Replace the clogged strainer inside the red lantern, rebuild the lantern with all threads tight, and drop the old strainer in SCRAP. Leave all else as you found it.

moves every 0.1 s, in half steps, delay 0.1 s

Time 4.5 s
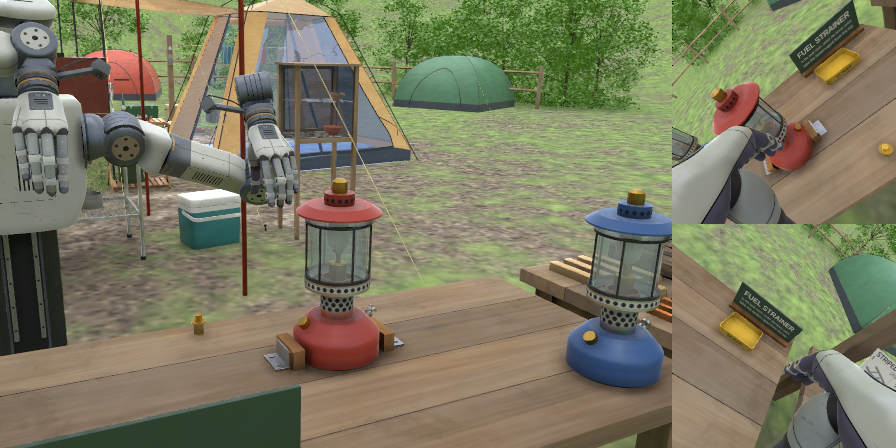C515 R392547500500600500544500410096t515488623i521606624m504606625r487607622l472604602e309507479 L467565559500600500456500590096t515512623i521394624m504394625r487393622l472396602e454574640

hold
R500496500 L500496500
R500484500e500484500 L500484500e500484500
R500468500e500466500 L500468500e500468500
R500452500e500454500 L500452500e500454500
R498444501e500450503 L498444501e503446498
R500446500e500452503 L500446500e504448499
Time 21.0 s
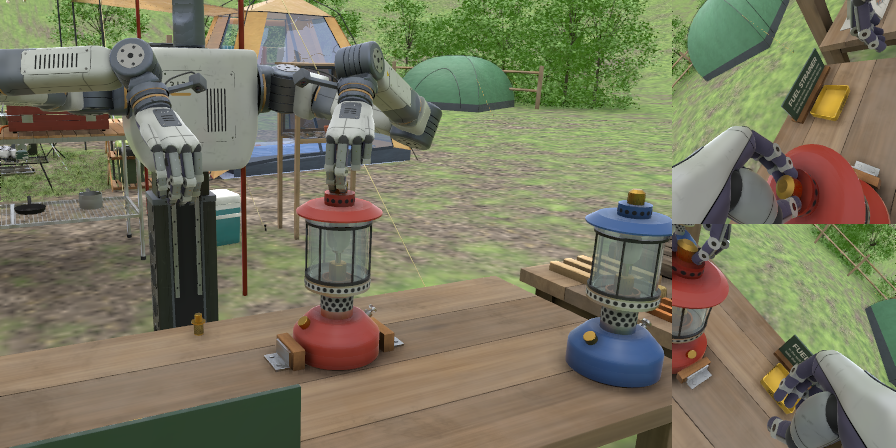C515 R442552499500600500568500427018t515531624i521563625m504563625r488564622l472566609e341510515 L504550516499600500503500600016t514473624i524443626m507440625r490457556l478458551e545533606

L503500500500438500500t505471490i496516494m499515493
L503500500502438499500t504474491i497515494m499514494
L503500500502450499500
L501500502500474500500
hold
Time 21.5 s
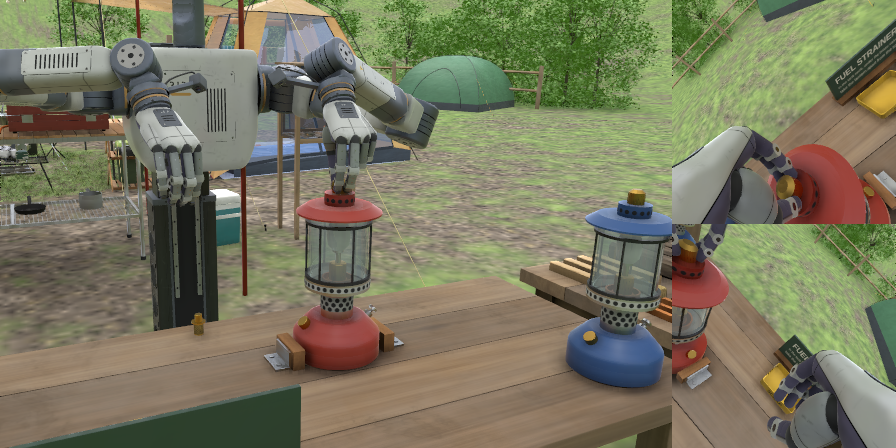C515 R442552499500600500568500427018t515531624i521563625m504563625r488564622l472566609e341510515 L504549516500600500461500592017t515473624i523442626m507441625r490457556l478458551e542532601

hold
Lt503479494i498511496m498510495
L501500502503500500500t501493499i500504499m499504499
Lt500501500i500499500m501499500
L500500497t500503500i499497500m501497500
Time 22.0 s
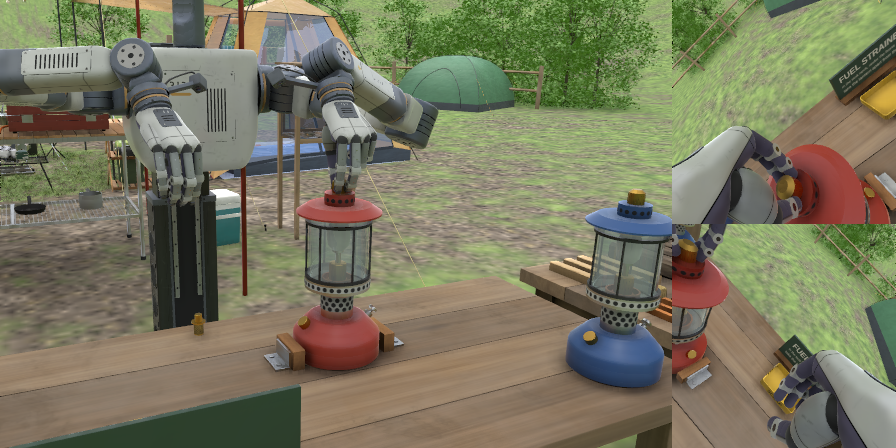C515 R442552499500600500568500427018t515531624i521563625m504563625r488564622l472566609e341510515 L504549516499600500460500592019t514474625i524441626m507439626r490457556l478458551e542532601

L498502477500502500500t500504499i499495499m501495499
L496502454t500513499i500481498m500482499r500502504l501502502
L501500447t501512500i500484500m499486500r500501504l501503503
L512500452500502500500t502505500i500490500r500502507l500502505
L528500470t502497500m499499500
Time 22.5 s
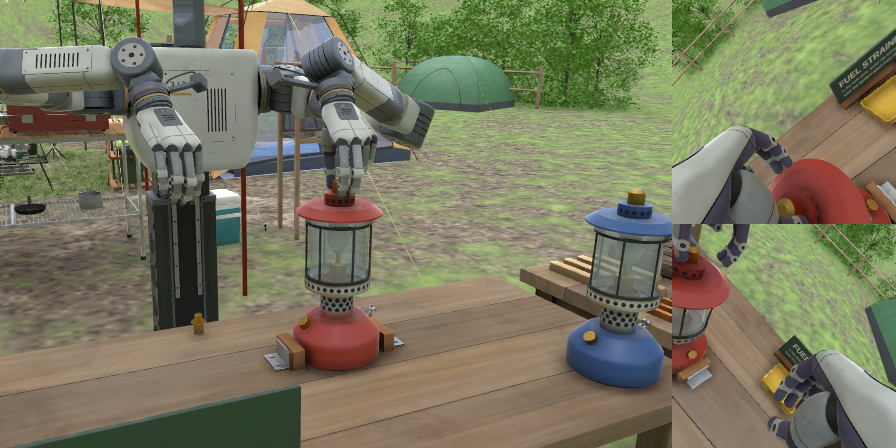C515 R442552499500600500568500427018t515531624i521563625m504563625r488564622l472566609e341510515 L504550509499600501461499592057t515495624i523424625m507424625r490459559l479461554e539531596

L537500490t498491500r500500503l500501503
L538502512497502500500t494489500r500500502l501500502e520496528
L531502529t491489500r500500502l501500502
L516504540t486491500r500500502
L502504540502504499500t482496500l500500501
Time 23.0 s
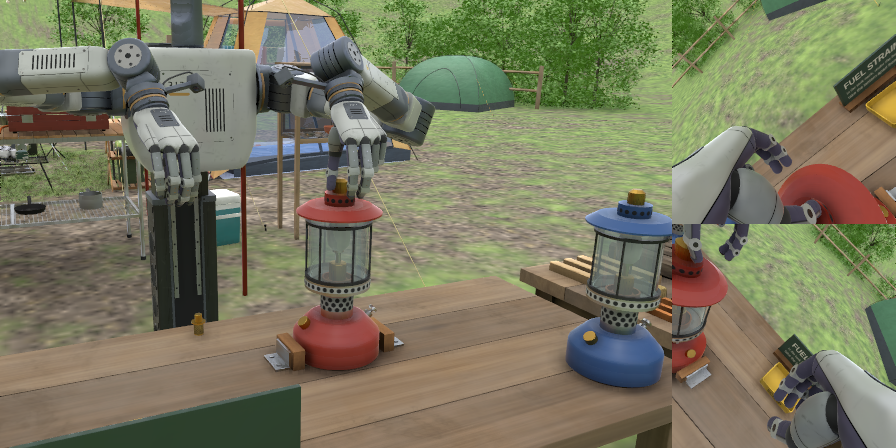C515 R441552498500600500568500427018t515531624i521563625m504563625r488564622l472566609e341510515 L508549508499600499462500592045t533483623i523423625m506424625r490460565l479461558e541530598

L487506527t479501501l500500501
L481504508t478502500
L484504482500504500500t479498498
L490502463t485497498
L508500460t491495499
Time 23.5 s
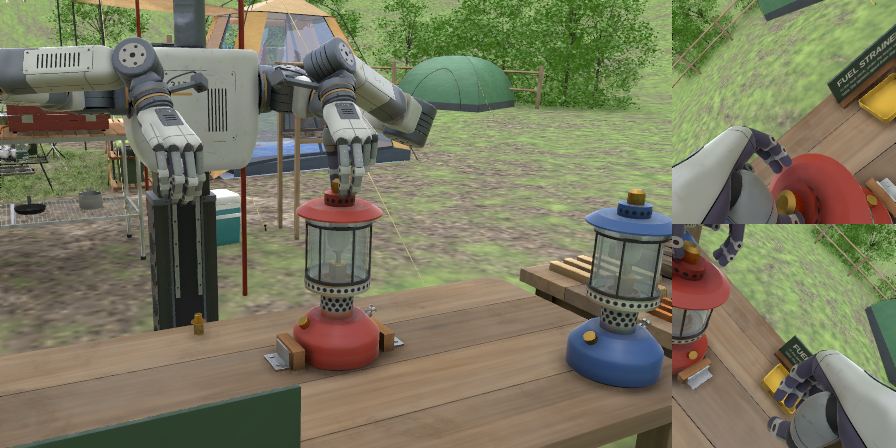C515 R442552499500600500568500427018t515531624i521563625m504563625r488564622l472566609e342510515 L504550510500600500463500593055t506494623i523423625m506424625r490459566l479461559e540531597

L525500467500502500500t497488500
L540500481498502501500t501481500
L543500494498504501500t501475500
L536502509t500470499
L518502519t502467498
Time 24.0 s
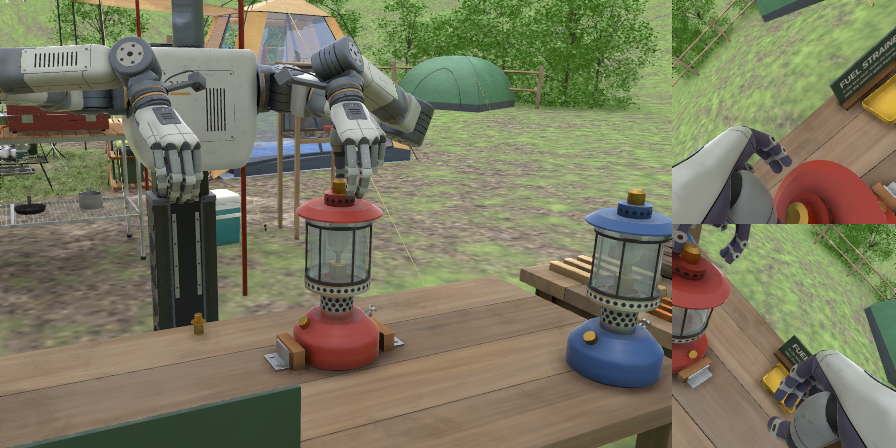C515 R442552499500600500568500427018t515531624i521563625m504563625r488564622l472566609e341510515 L510549509499600500465500594050t505489624i523423625m506424625r490459566l479461559e541531599

L487504527t507480497
L469498525500502500500t506500501
L461496508t506509503
L463498487500504500500t509514504
L473500465t514510502
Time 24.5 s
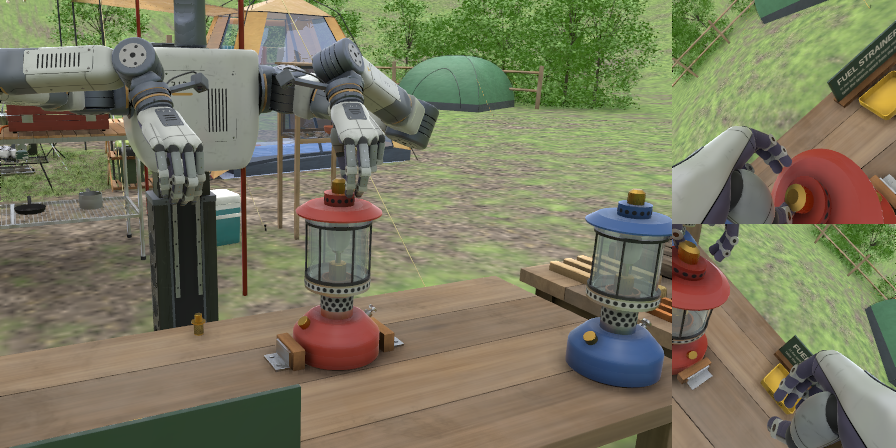C515 R442552500500600500568500427018t515531624i521563625m504563625r488564622l472566609e341510515 L506550512499600500466500594045t504484623i523423625m506424625r490459566l479461559e541532599

L488500457t517502501
L511500460t515492501e492490486
L531500475500502500500t507487500
L538502502t501490500
L532500524t498492500
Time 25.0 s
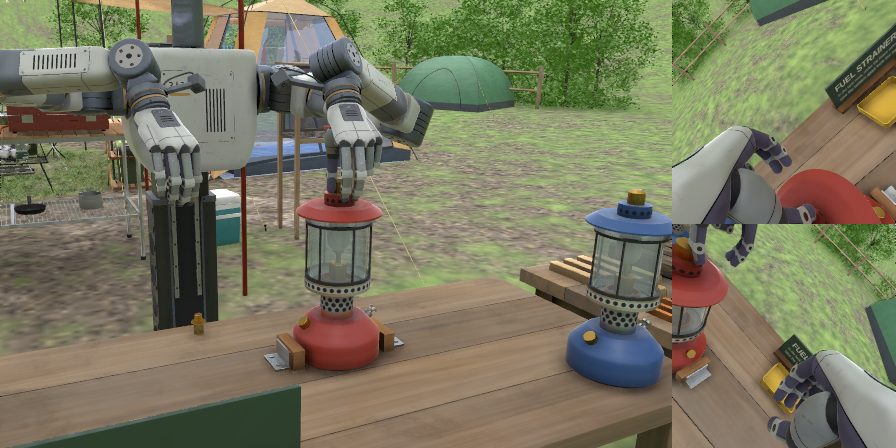C515 R441552498500600500568500427018t515531624i521563625m504563625r488564622l472566609e341510515 L507549506499600500468499595043t529482624i523423625m506424625r490459566l479461559e540530597

L515502538t494498500
L498504541500502500500t491506501
L477504534500504500500t489515502
L466504522t487524504
L462506502t485532505
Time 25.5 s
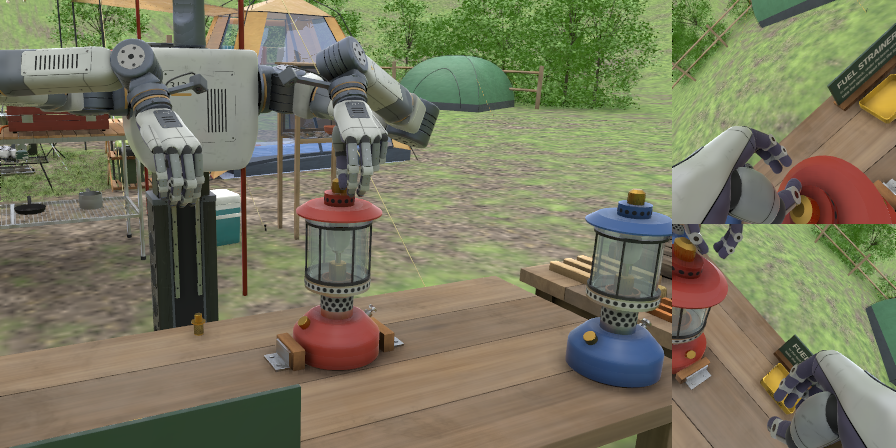C515 R442553498500600500568500427018t515531624i521563625m504563625r488564622l472566609e341510515 L506548511499600499468501595020t522458619i523423625m506424625r490459566l479461559e542531600

L469510485502504499500t486538505
L494512475t487539503
L522512472502502499500t489532499
L542504482500502500500
L547502500t491505498
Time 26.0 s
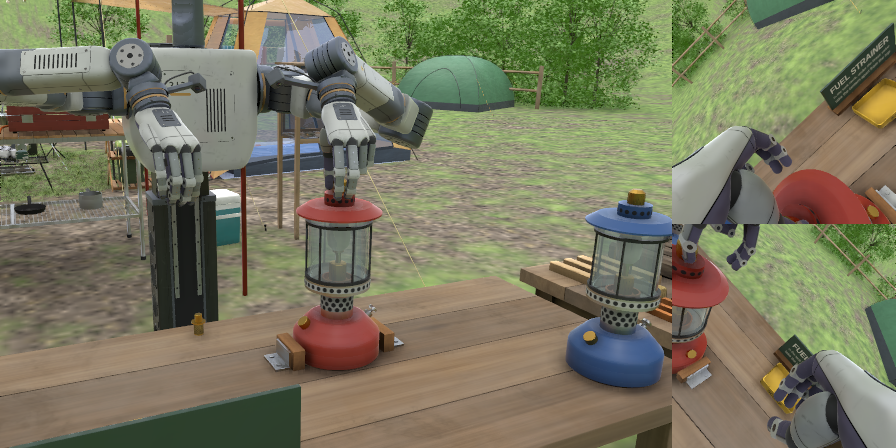C515 R441552499500600500568500427018t515531624i521563625m504563625r488564622l472566609e341510515 L504549505499600500470499595065t519503623i523423625m506424625r490459566l479461559e539531595

L544502523t487495500
L536502536500504500500t484487501
L517502537t483481501
L488502528t492480500e511500519
L463500510500504500500t505488500e498498497
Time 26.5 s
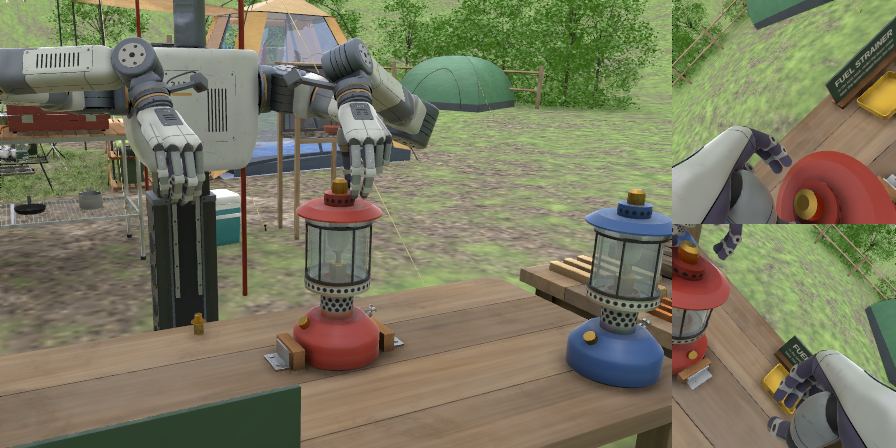C515 R443552499500600500568500427018t515531624i521563625m504563625r488564622l472566609e341510515 L509550512499600500471500596051t506490624i523423625m506424625r490459566l479461559e543532602

L455498493t508493501e489496481
L468500473t508497501
L491500460500502500500t509494501
L514502458t506491500
L532502469t502489499
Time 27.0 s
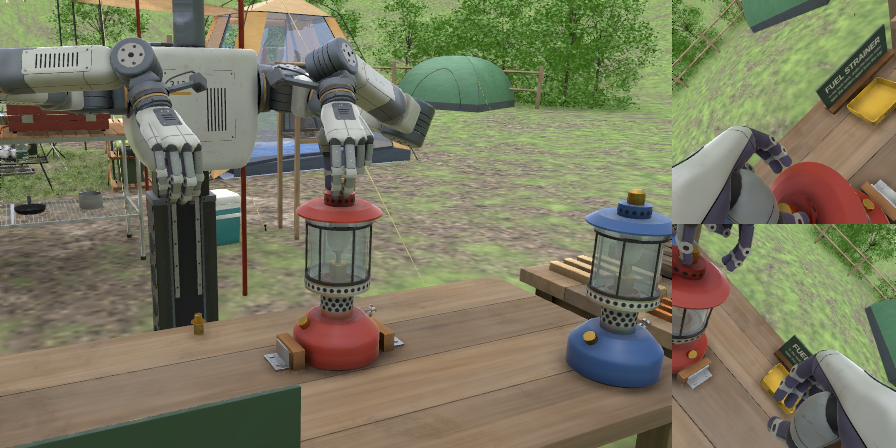C515 R442552499500600500568500427018t515531624i521563625m504563625r488564622l472566609e341510515 L503549508499600500473500596051t518489625i523423625m506424625r490459566l479461559e540531597

L543500494t498491499
L542500517500502500500t495495499
L527502535t494500500
L507504544t493505501
L479500550500502500500t495510501
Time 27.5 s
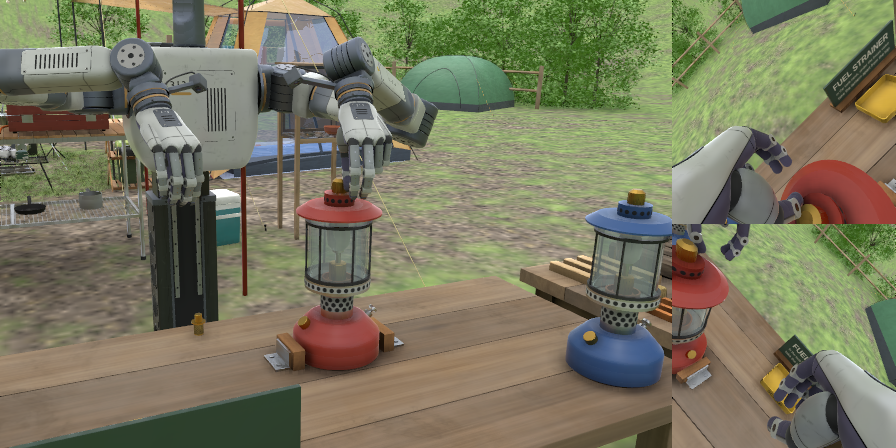C515 R442552499500600500568500427018t515531624i521563625m504563625r488564622l472566609e341509515 L510549509499600500474500596032t516470623i523423625m506424625r490459566l479461559e541531599

L458496548t499513502
L463494531500502500500t502512501
Lt503506501
L498502501t502501500
Lt502498500
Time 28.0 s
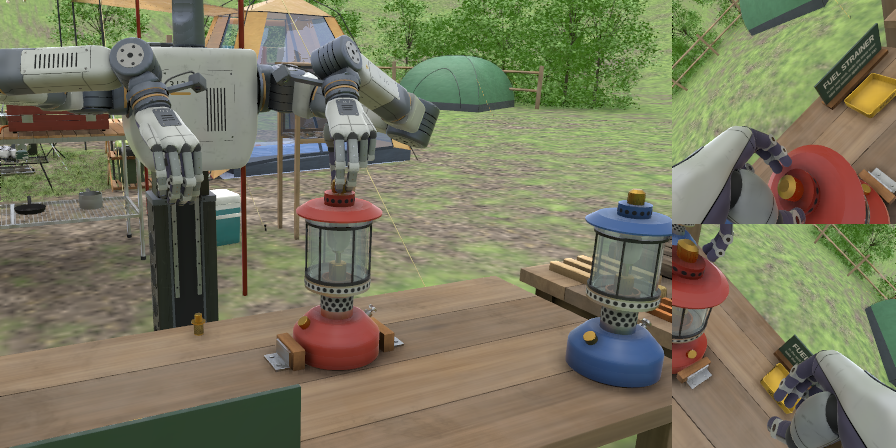C515 R442552499500600500568500427018t515531624i521563625m504563625r488564622l472566609e341510515 L504549516499600500475500597047t514485624i523423625m506424625r490459566l479461559e543532603

hold
hold
Lt500499500
L499500498
hold
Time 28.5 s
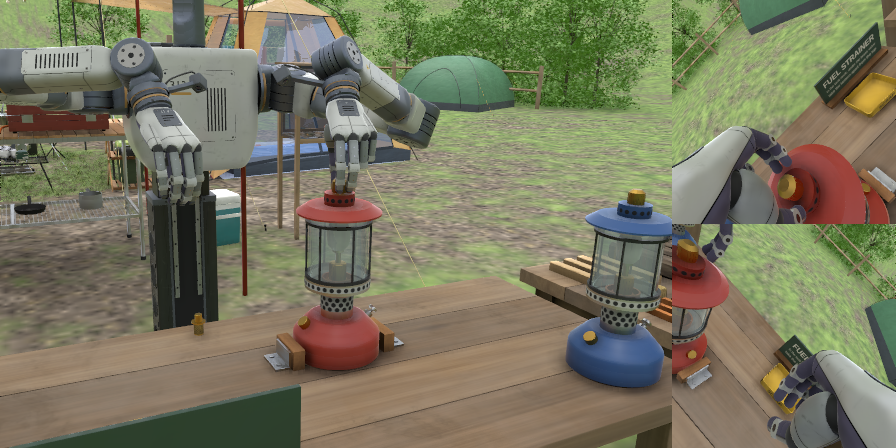C515 R442552499500600500568500427018t515531624i521563625m504563625r488564622l472566609e341509515 L504549516499600500475500597045t515483624i523423625m506424625r490459566l479461559e543532603

hold
hold
hold
L494502477
L487506455
L491506447
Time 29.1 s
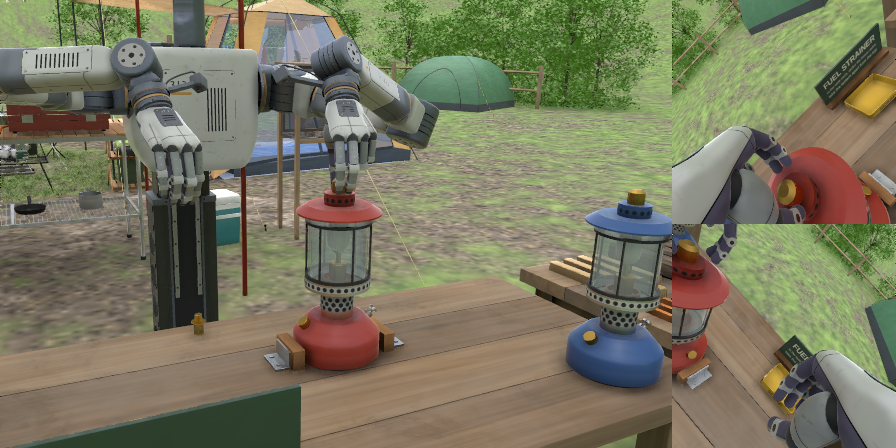C515 R442552499500600500568500427018t515531624i521563625m504563625r488564622l472566609e341510515 L503549514499600500475500597045t515483624i523423625m506424625r490459566l479461559e543532602

L504502455e485492476
L523500466t500494500e496490491
L535500480t497492499
L538502502t495493499
L535502521t492496499
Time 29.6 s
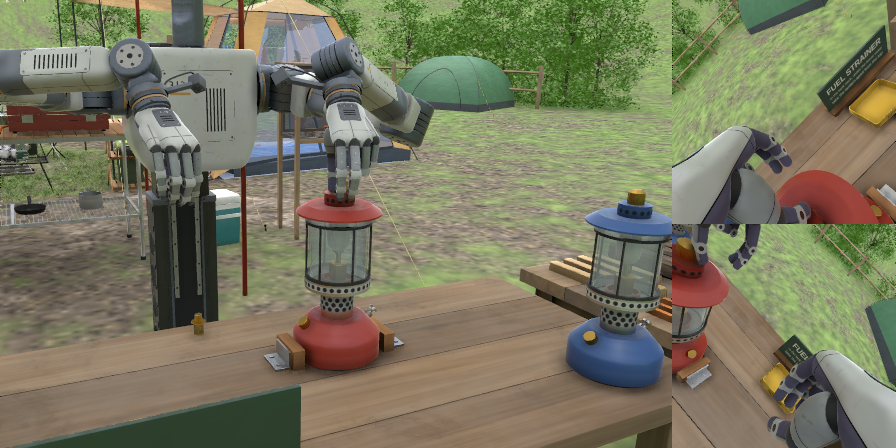C515 R441552499500600500568500427018t515531624i521563625m504563625r488564622l472566609e341510515 L505549505499600500475499597042t521480624i523423625m506424625r490459566l479461559e539531596

L521502536t490502500
L504504544t491508501
L482504537t494513502
L468502523t500515502
L463500500t503510501
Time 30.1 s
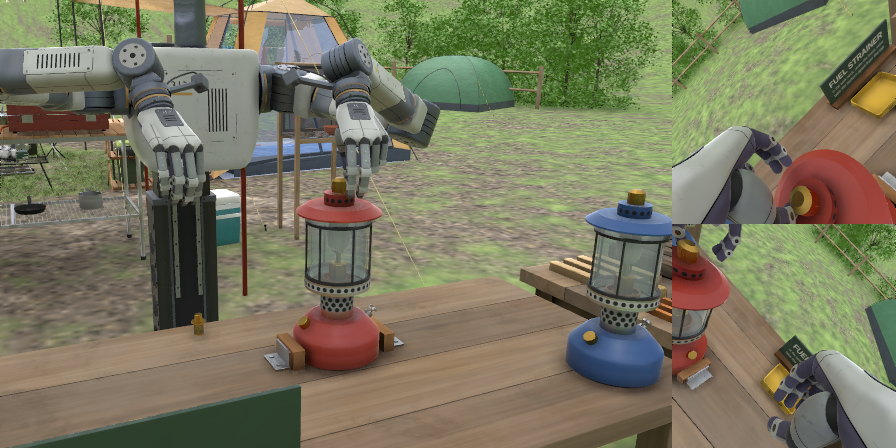C515 R442552499500600500568500427018t515531624i521563625m504563625r488564622l472566609e341510515 L507549513499600500475500597043t507482624i523423625m506424625r490459566l479461559e543532602

L466500480t506507501
L482500468t508502501
L500500463t509496501
L519500469t507491500
L532500479t503487500
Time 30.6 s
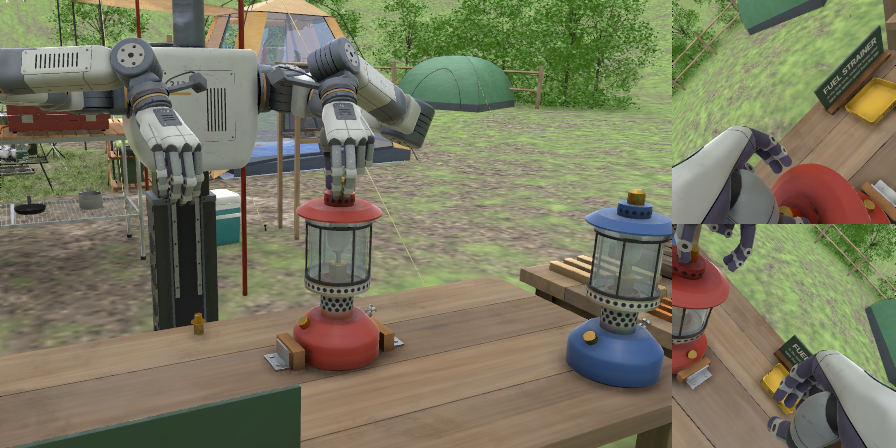C515 R441552499500600500568500427018t515531624i521563625m504563625r488564622l472566609e341510515 L503549507499600500475499597055t520494625i523423625m506424625r490459566l479461559e539531596

L539502499t498486499
L537502518t493489499
L525504534t491495499
L506504543t489503501
L485504538t488512502
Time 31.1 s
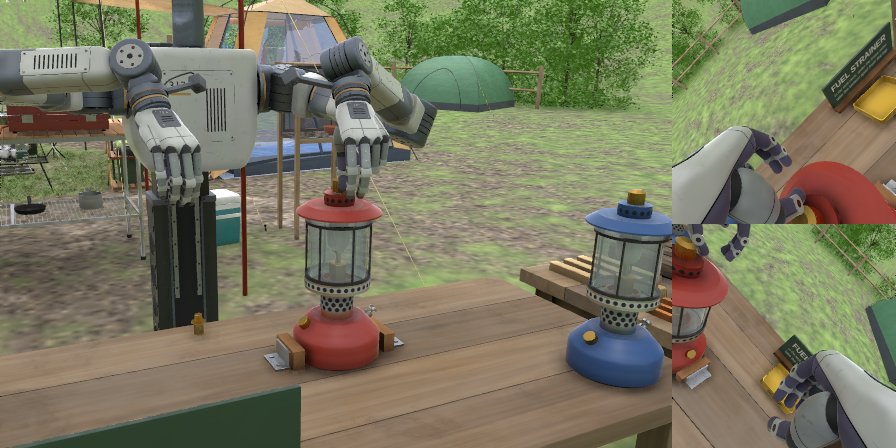C515 R442553498500600500568500427018t515531624i521563625m504563625r488564622l472566609e341510515 L509549509499600500474500597026t518464621i523423625m506424625r490459566l479461559e542531600

L468506528t491520503e505498506
L460506506t498523503
L459504485t505521503
L475502466t511512502
L495502459t512502501
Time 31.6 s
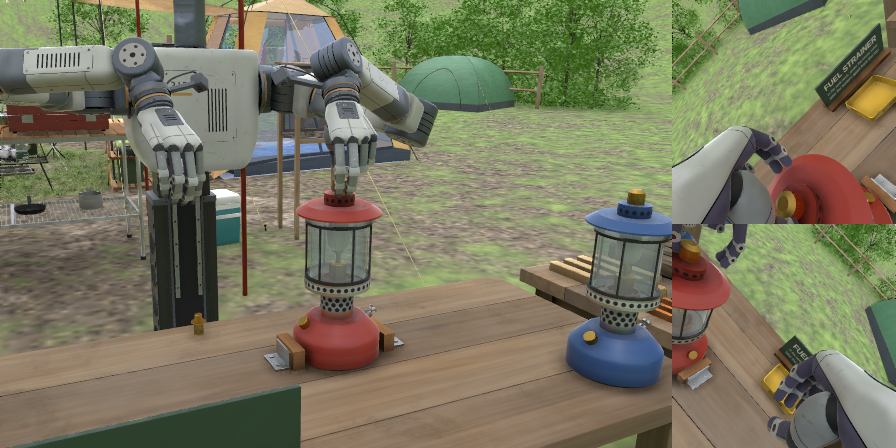C515 R442552499500600500568500427018t515531624i521563625m504563625r488564622l472566609e341510515 L502549510499600500475500597056t508495624i523423625m506424625r490459566l479461559e540531598

L520502466t509495501
L536500481t504491500
L541500505t500491500
L538502525t495493500
L524506537t492498500
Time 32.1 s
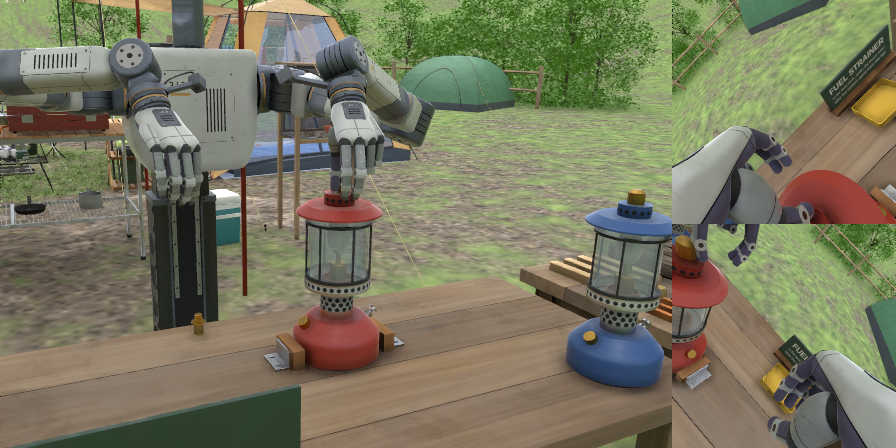C515 R441552499500600500568500427018t515531624i521563625m504563625r488564622l472566609e341510515 L508549506499600500474500597039t525477624i523423625m506424625r490459566l479461559e541530598

L507508544t490505501
L480506541t491512501
L462504525t497513501
L454500498t500508500
L464500477t502503500
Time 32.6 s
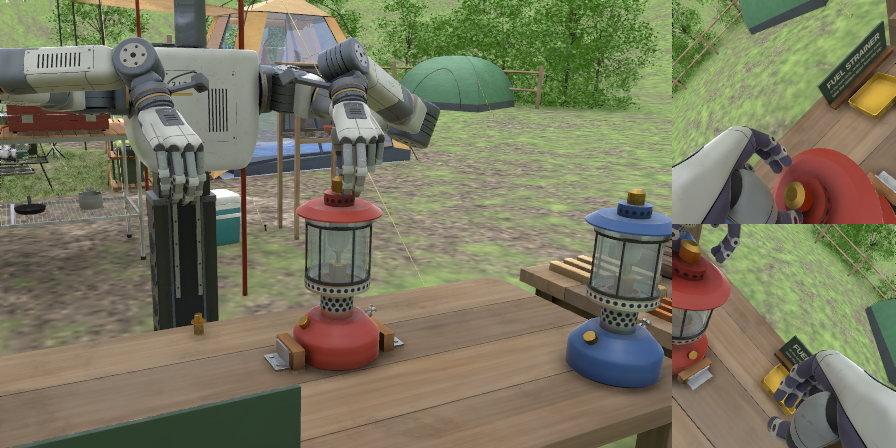C515 R442552499500600500568500427018t515531624i521563625m504563625r488564622l472566609e341510515 L504549513499600500475500597049t511487624i523423625m506424625r490459566l479461559e542532600

L484500464t503499500
L505500462t502497500
L525500472t501495500
L537500486t499495500
L541502505t497496500
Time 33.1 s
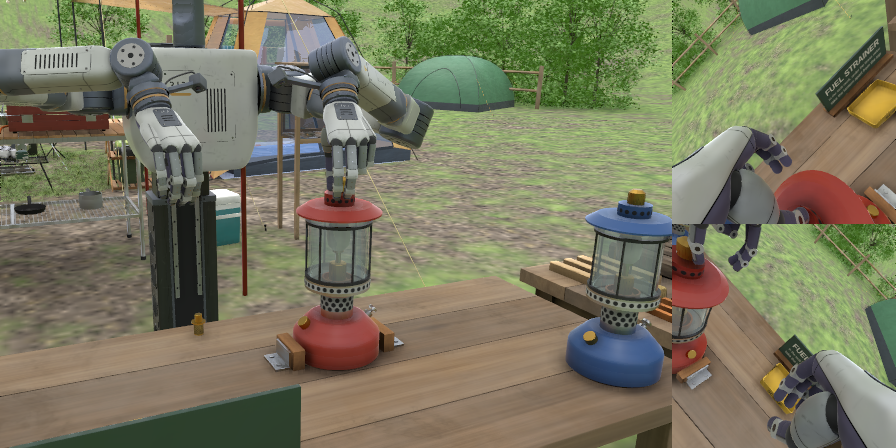C515 R441552499500600500568500427018t515531624i521563625m504563625r488564622l472566609e341510515 L505549505499600500475500597045t519483624i523423625m506424625r490459566l479461559e539531596

L538504522t495499500
L522506538t494503500e524498537
L501504546t496506501e521502536
L473498549t499507501e512500521
L459494542
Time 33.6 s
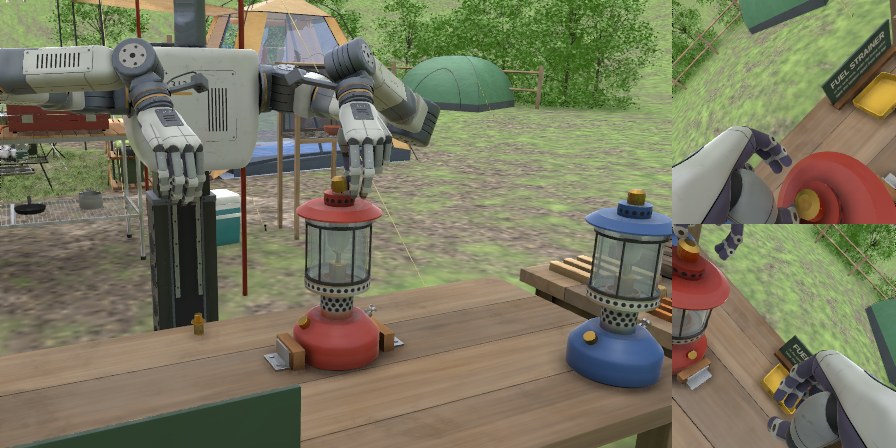C515 R442552499500600500568500427018t515531624i521563625m504563625r488564622l472566609e341509515 L508549513499600500475500597044t512482625i523423625m506424625r490459566l479461559e543531603

L469494525t502502500
Lt502500500
Lt502499500
hold
hold
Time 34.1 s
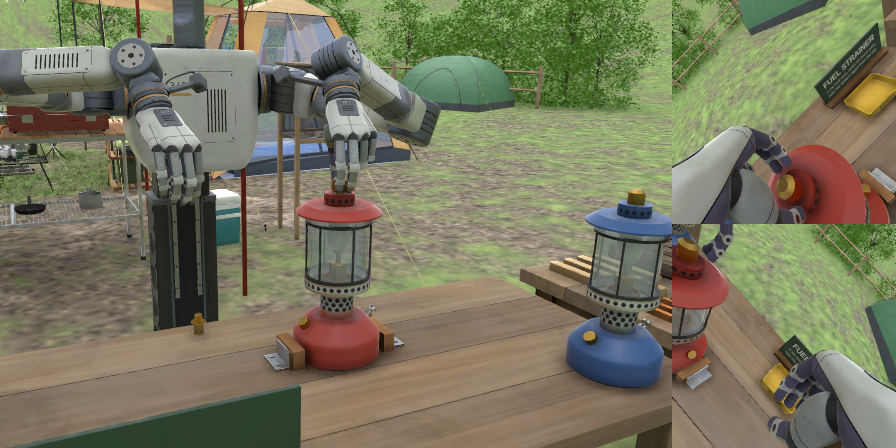C515 R442552499500600500568500427018t515531624i521563625m504563625r488564622l472566609e341510515 L504549516499600500475500597045t514484625i523423625m506424625r490459566l479461559e544531603

hold
hold
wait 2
Lt501494500i501505500m500505500
hold
Lt500494500i500505500m500505500
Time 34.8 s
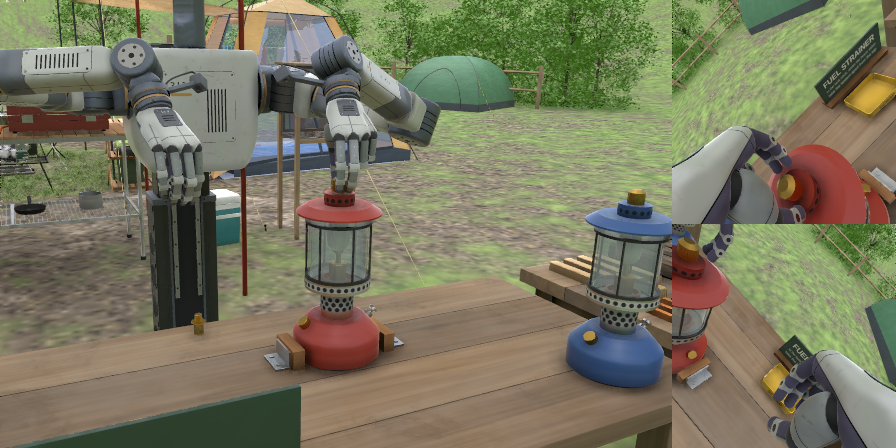C515 R442552499500600500568500427018t515531624i521563625m504563625r488564622l472566609e341510515 L504549516499600500475500597039t515480625i524426625m506426625r490459566l479461559e544531603

Lt500495500i500505500m500505500
Lt500495500i500505500m500505500
Lt500494500i500505500m500505500
Lt500494499i500505500m500505500
Lt500499499i500505500m500505500
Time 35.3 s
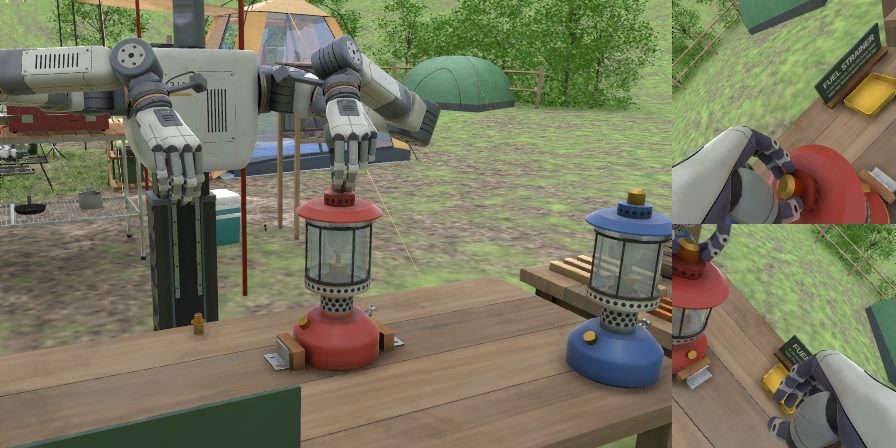C515 R442552499500600500568500427018t515531624i521563625m504563625r488564622l472566609e341510515 L504549516499600500475500597024t515473625i524434625m506434625r490459566l479461559e544531603

Li500505500m500505500
L500502497i500505500m500505500
Li500506500m500499500
Lt500498500i500501500m500501500
Lt501489498i499503499m500504498r500500499l500499499
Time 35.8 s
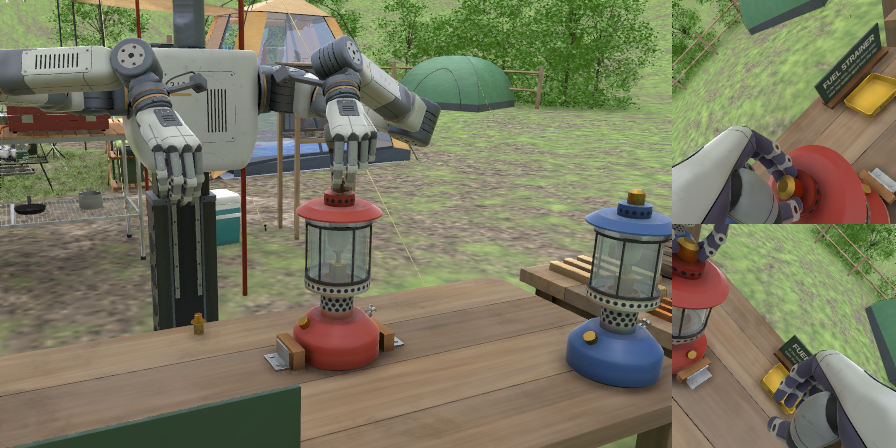C515 R442552499500600500568500427018t515531624i521563625m504563625r488564622l472566609e341510515 L504549516499600500475500597021t515475624i524441626m506438626r490459566l479461559e544531603

Lt502482495i498506497m500508496r500500497l501500497
Lt501486496m500506497l501500497
Lt501485496m499507497r500500497l501499497
Lr500500497l501500497
Lr500500497l500500498
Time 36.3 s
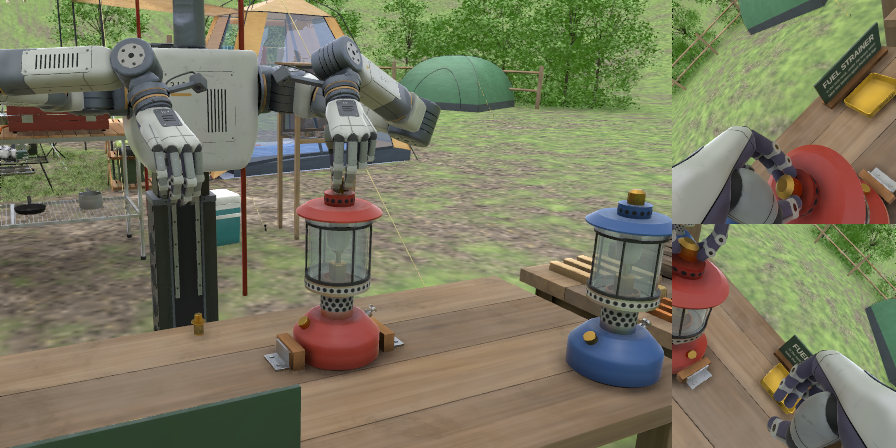C515 R442552499500600500568500427018t515531624i521563625m504563625r488564622l472566609e341510515 L504549516499600500475500597018t515473624i523441625m506439625r490459562l479460556e543531603

Lr500500497l500500498
hold
Lr500499497l500499498
L503498500
hold
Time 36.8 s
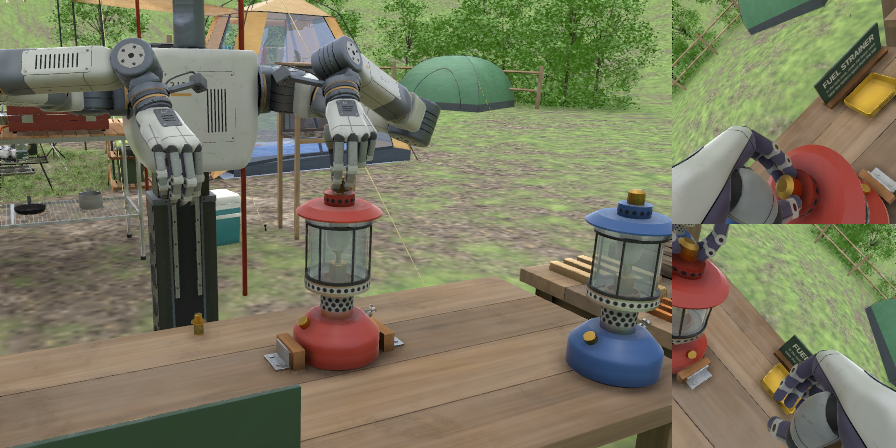C515 R442552499500600500568500427018t515531624i521563625m504563625r488564622l472566609e341510515 L504549516499600500475500597018t515473624i523441625m506439625r490459557l479460552e544531603

Lr499499499l500499499
Lt501484496i499507498
Lt501485496i499506498l500499499
Lt501484496i499507498r500499499
Lt501481495i499509497m500509497
L502494499t501479493m500510496
L502492499
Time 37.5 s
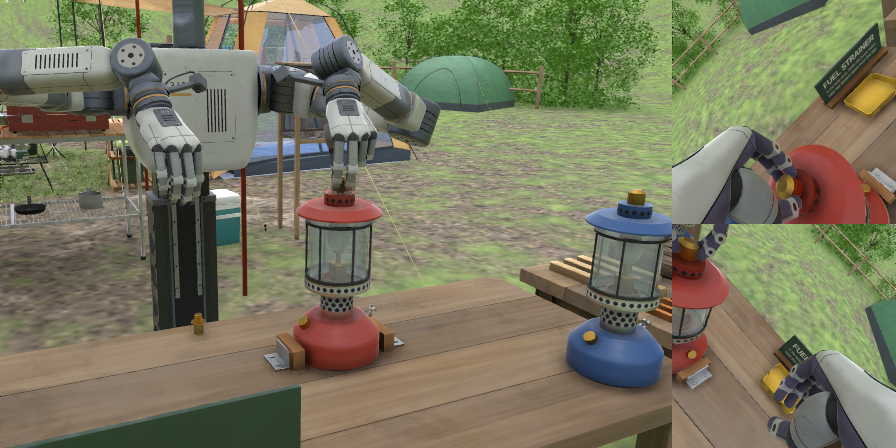C515 R442552499500600500568500427018t515531624i521563625m504563625r488564622l472566609e341510515 L504548516499600500475500597017t515472624i524441625m506439625r490457556l478458551e544531603

L502492499i498509497
L500494500
L500492500
L500492500
Lt501483495i498508497m499509496
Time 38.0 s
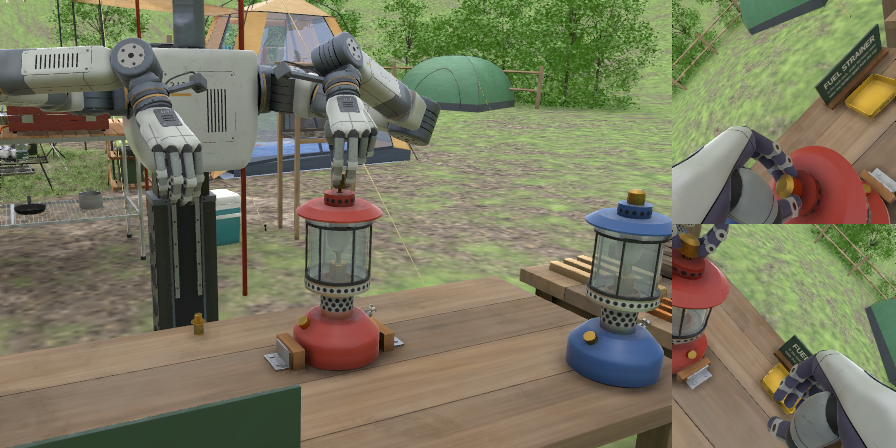C515 R442552499500600500568500427018t515531624i521563625m504563625r488564622l472566609e341510515 L504547516499600500475500597017t515472624i524441625m506439625r490457556l478458551e543530603

Lt501486497i498506498m500507497
hold
L500500500t501486496m500507497
L500498500
L500490500
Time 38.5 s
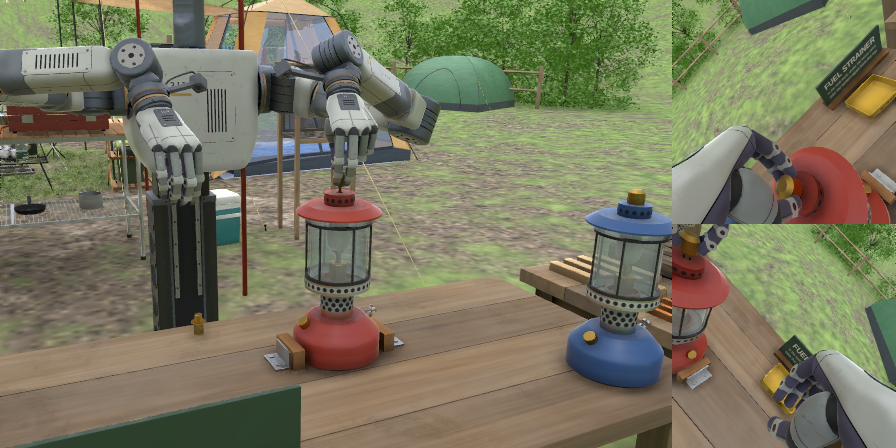C515 R442552499500600500568500427018t515531624i521563625m504563625r488564622l472566609e341510515 L504546516499600500475500597018t515472624i524441625m507439625r490457556l478458551e543530602

L502480503
L508472519500502500500
L519472540
L536496570500504500500
L548526594500506500500
